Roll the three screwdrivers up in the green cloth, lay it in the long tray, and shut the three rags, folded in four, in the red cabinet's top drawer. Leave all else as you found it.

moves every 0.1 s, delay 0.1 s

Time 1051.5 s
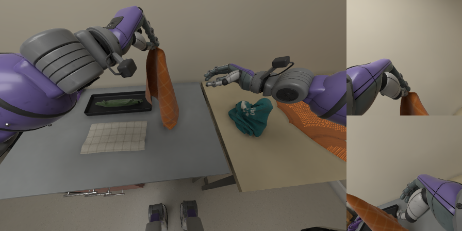C555 R532568337409540506509505600026t515526624i523568625m506567625r490540566e622531255 L486536338541567562487572431000t511459624i521454624m506449627r490457555e397555273 E495555

R496516493503496508500e497495510 L503491501499507512500
R494519491503495508500e496503511 L503492501498508513500
R494517491502496507500 L503491500499508511500
R496513494502497505500 L502494500500505508500
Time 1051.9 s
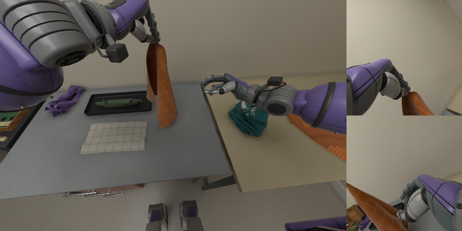C555 R530574333404529501502501600026t515526624i523568625m506567625r490540566e621530259 L487532338535575557467566433000t511458624i521454624m506449627r490457555e396545275 E495555

R498507497 L501497500500502505500
hold
hold
hold
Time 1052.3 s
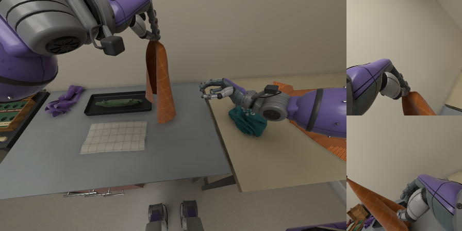C555 R529577332403526500500500600026t515526624i523568625m506567625r490540566e620531261 L488531338532577556462564434000t511458624i521454624m506449627r490457555e396541277 E495555

hold
hold
hold
hold
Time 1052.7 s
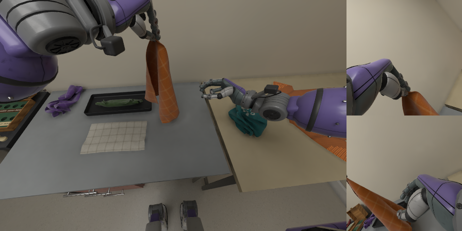C555 R529577332403526500500500600026t515526624i523568625m506567625r490540566e620531261 L488531338532577556462564434000t511458624i521454624m506449627r490457555e396541277 E495555

hold
hold
hold
hold
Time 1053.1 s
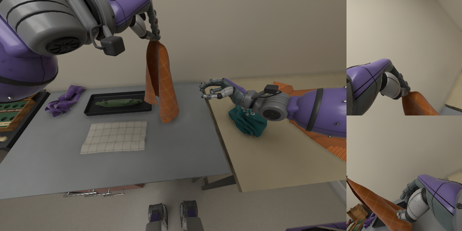C555 R529577332403526500500500600026t515526624i523568625m506567625r490540566e620531261 L488531338532577556462564434000t511458624i521454624m506449627r490457555e396541277 E495555

hold
hold
hold
hold
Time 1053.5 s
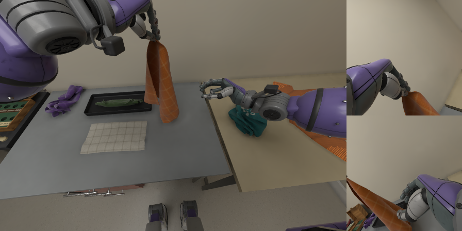C555 R529577332403526500500500600026t515526624i523568625m506567625r490540566e620531261 L488531338532577556462564434000t511458624i521454624m506449627r490457555e396541277 E495555

hold
hold
hold
hold
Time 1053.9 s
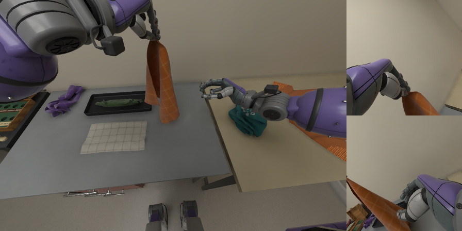C555 R529577332403526500500500600026t515526624i523568625m506567625r490540566e620531261 L488531338532577556462564434000t511458624i521454624m506449627r490457555e396541277 E495555

hold
hold
hold
hold
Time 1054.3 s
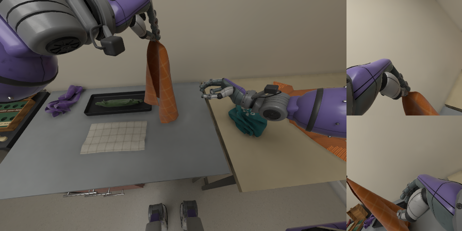C555 R529577332403526500500500600026t515526624i523568625m506567625r490540566e620531261 L488531338532577556462564434000t511458624i521454624m506449627r490457555e396541277 E495555

hold
hold
hold
hold
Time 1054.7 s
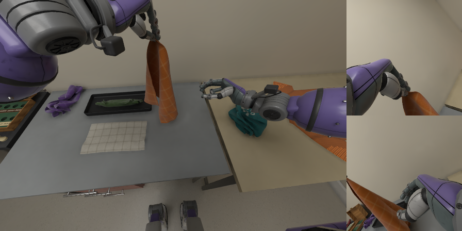C555 R529577332403526500500500600026t515526624i523568625m506567625r490540566e620531261 L488531338532577556462564434000t511458624i521454624m506449627r490457555e396541277 E495555

hold
hold
hold
hold
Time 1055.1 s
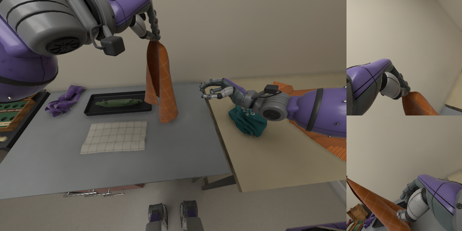C555 R529577332403526500500500600026t515526624i523568625m506567625r490540566e620531261 L488531338532577556462564434000t511458624i521454624m506449627r490457555e396541277 E495555

hold
hold
hold
hold
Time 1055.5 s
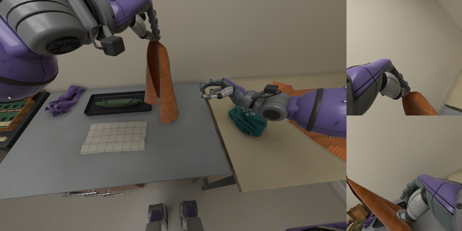C555 R529577332403526500500500600026t515526624i523568625m506567625r490540566e620531261 L488531338532577556462564434000t511458624i521454624m506449627r490457555e396541277 E495555

hold
hold
hold
hold
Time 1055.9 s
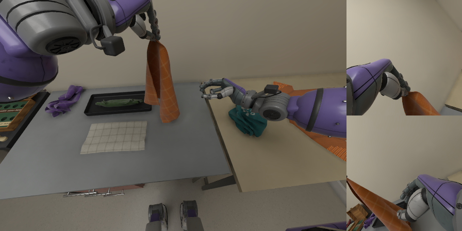C555 R529577332403526500500500600026t515526624i523568625m506567625r490540566e620531261 L488531338532577556462564434000t511458624i521454624m506449627r490457555e396541277 E495555

hold
hold
L499500500500504500500
R499499501 L499500500500507500500
L498500500500510499500
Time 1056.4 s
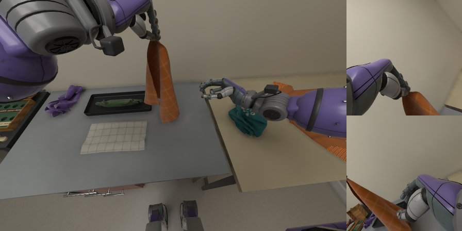C555 R529577332403526500500500600026t515526624i523568625m506567625r490540566e620531261 L488531338533577555460564435000t511458624i521454624m506449627r490457555e395541276 E495555

R499499501 L498500500500512499500
R499499501 L497500500500513500500
L498500499500513500500
R499499501 L498500499500513499500
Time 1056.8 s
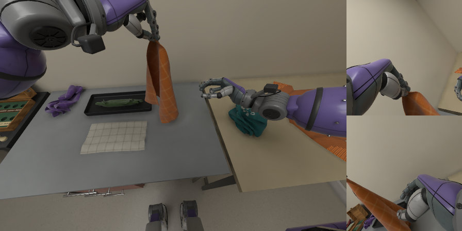C555 R529576333403526500500500600026t515526624i523568625m506567625r490540566e620531261 L487532338542577549450564442000t511459624i521455624m506449627r490457555e391539272 E495555

R499499501 L498499500500513499500
R499499501 L498500500500512499500
R499499501 L498500500500512500500
L498500501500513500500
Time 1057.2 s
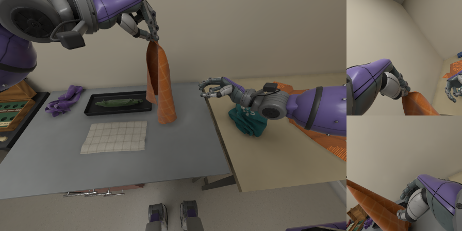C555 R528576333403526500500500600026t515526624i523568625m506567625r490540566e620531261 L487532337551576540441565452000t511459624i521455624m506449627r490457555e389537269 E495555

R499499500 L498500501500513500500
R499499501 L499500500500513499500
R499499501 L499500499500513499500e506508506
R499499501 L499501500500513500500
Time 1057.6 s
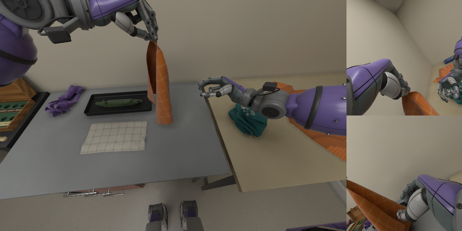C555 R528576333403526500500500600026t515526624i523568625m506567625r490540566e620531262 L486531337558576531434565464000t511459624i521455624m506449627r490457555e390538270 E495555

R499499501 L499500500501513500500
R499499501 L499500500500513499500
R499499501 L499500500500513499500
R498499501 L499500500500513500500
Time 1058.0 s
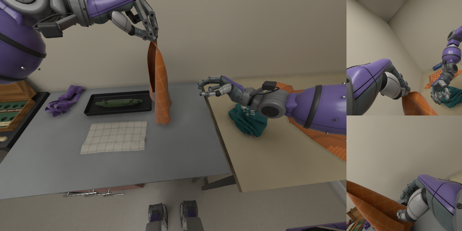C555 R528575334403526500500500600026t515526624i523568625m506567625r490540566e620531262 L486531337563575519428566477000t511459624i521455624m506449627r490457555e394542274 E495555

L499500500500513500500
R499499501 L499500500500513500500
R499499501 L499500500500513500500
L499499501501513499500
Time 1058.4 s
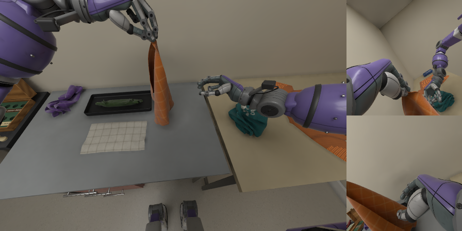C555 R527575334403526500500500600026t515526624i523568625m506567625r490540566e619531262 L485531336566575507426566491000t511459624i521455624m506449627r490457555e399545279 E495555

R499499500 L499500501500512499500
L500500500500510500500
R499500501 L500500500500507500500
L500500500500504500500
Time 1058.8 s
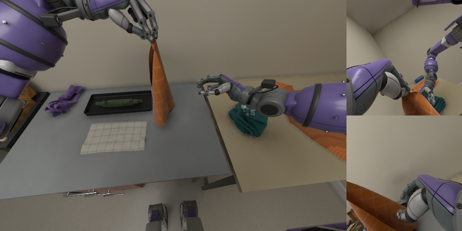C555 R527574334403526500500500600026t515526624i523568625m506567625r490540566e619531263 L485531336567574496426567504000t511459624i521455624m506449627r490457555e405545284 E495555

R500500500
hold
hold
hold
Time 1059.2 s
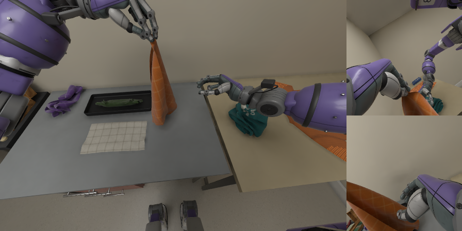C555 R527574334403526500500500600026t515526624i523568625m506567625r490540566e619531263 L485531336567574494426567507000t511458624i521455624m506449627r490457555e407544285 E495555

hold
hold
hold
hold
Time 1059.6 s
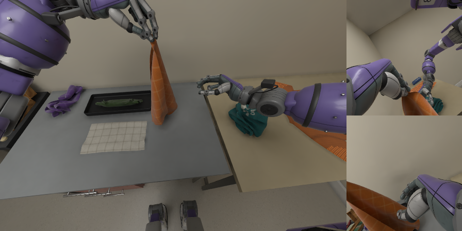C555 R527574334403526500500500600026t515526624i523568625m506567625r490540566e619531263 L485531336567574494426567507000t511458624i521455624m506449627r490457555e407544285 E495555

hold
hold
hold
hold
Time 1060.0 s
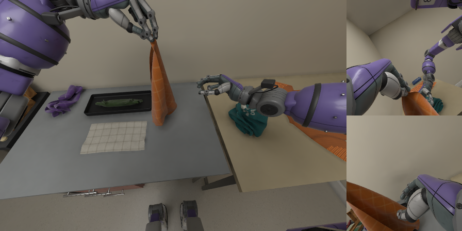C555 R527574334403526500500500600026t515526624i523568625m506567625r490540566e619531263 L485531336567574494426567507000t511458624i521455624m506449627r490457555e407544285 E495555

hold
hold
hold
hold
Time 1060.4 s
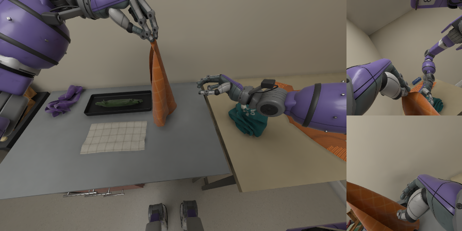C555 R527574334403526500500500600026t515526624i523568625m506567625r490540566e619531263 L485531336567574494426567507000t511459624i521455624m506449627r490457555e407544285 E495555

hold
hold
hold
hold
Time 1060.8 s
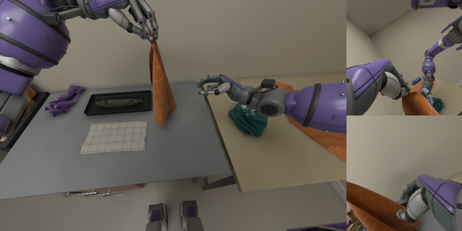C555 R527574334403526500500500600026t515526624i523568625m506567625r490540566e619531263 L485531336567574494426567507000t511459624i521455624m506449627r490457555e407544285 E495555

hold
hold
hold
hold
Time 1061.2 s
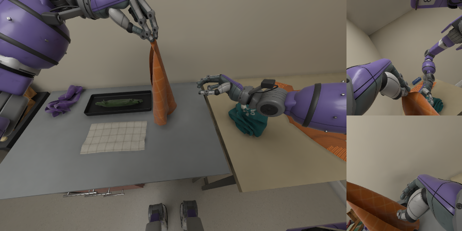C555 R527574334403526500500500600026t515526624i523568625m506567625r490540566e619531263 L485531336567574494426567507000t511459624i521455624m506449627r490457555e407544285 E495555

hold
hold
hold
hold
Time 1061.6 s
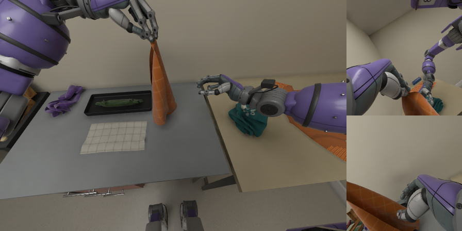C555 R527574334403526500500500600026t515526624i523568625m506567625r490540566e619531263 L485531336567574494426567507000t511459624i521455624m506449627r490457555e407544285 E495555

hold
hold
hold
hold
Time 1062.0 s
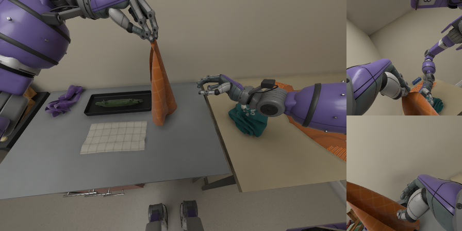C555 R527574334403526500500500600026t515526624i523568625m506567625r490540566e619531263 L485531336567574494426567507000t511459624i521455624m506449627r490457555e407544285 E495555

hold
hold
hold
hold
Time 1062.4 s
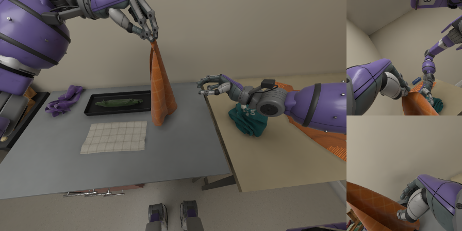C555 R527574334403526500500500600026t515526624i523568625m506567625r490540566e619531263 L485531336567574494426567507000t511459624i521455624m506449627r490457555e407544285 E495555

R496507501500498500500
R492516501500496500500
R487523502500493500500
R485526502500492500500
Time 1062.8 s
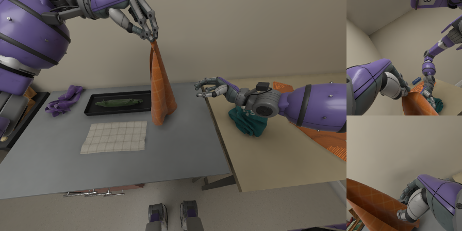C555 R524579335404526496496500600026t515526624i523568625m506567625r490540566e618532266 L485531336567574494426567507000t511459624i521455624m506449627r490457555e407544285 E495555

R484526502500492500500
R484526501500492500500
R484523501500492500500
R484521500500492500500
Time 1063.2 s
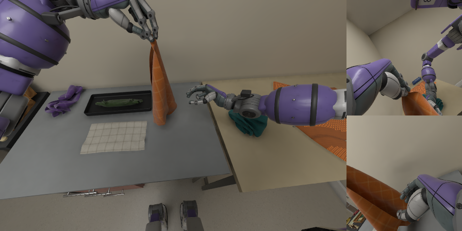C555 R518590335405526484484500599026t515526624i523568625m506567625r490540566e611535277 L485531336567574494426567507000t511459624i521455624m506449627r490457555e407544285 E495555

R483519500500493500500
R483517500500494500500
R482516499500494499500
R481515498500494499500
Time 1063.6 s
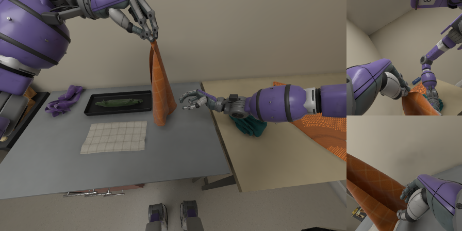C555 R510598334407525474473500596026t515526624i523568625m506567625r490540566e603539285 L485531336567574494426567507000t511459624i521455624m506449627r490457555e407544285 E495555

R482514498500494500500
R482513498500494500500
R484510498500494500500
R485507498500495500500
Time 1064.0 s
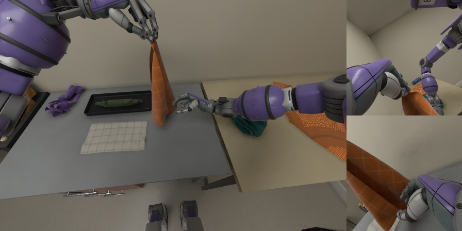C555 R503603333410526466465500593026t515526624i523568625m506567625r490540566e595542291 L485531336567574494426567507000t511459624i521455624m506449627r490457555e407544285 E495555

R487506498500497500500
R488504497
R489503496
R490503495
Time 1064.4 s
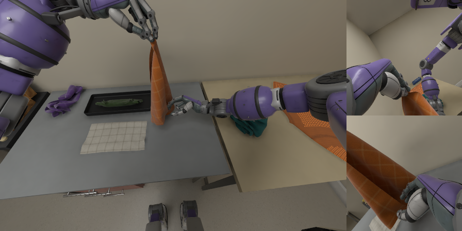C555 R497605332411525462461500592026t515526624i523568625m506567625r490540566e590545294 L485531336567574494426567507000t511459624i521455624m506449627r490457555e407544285 E495555

R491504495
R491503495
R491502494
R492502494
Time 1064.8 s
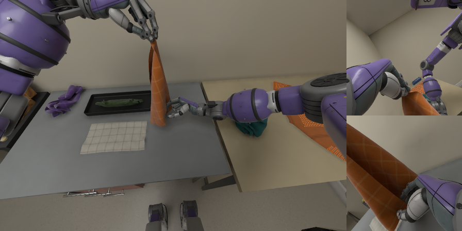C555 R493607330411526462461500592026t515526624i523568625m506567625r490540566e589547294 L485531336567574494426567507000t511459624i521455624m506449627r490457555e407544285 E495555

R495501496
R497500497
hold
hold
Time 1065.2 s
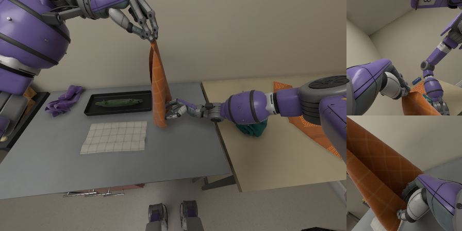C555 R491607328411526462461500592026t515526624i523568625m506567625r490540566e589548294 L485531336567574494426567507000t511459624i521455624m506449627r490457555e407544285 E495555

hold
hold
hold
hold
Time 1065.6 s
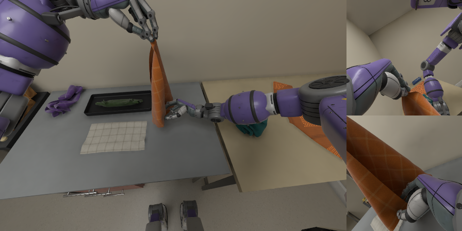C555 R491607328411526462461500592026t515526624i523568625m506567625r490540566e589548294 L485531336567574494426567507000t511459624i521455624m506449627r490457555e407544285 E495555

hold
hold
hold
hold
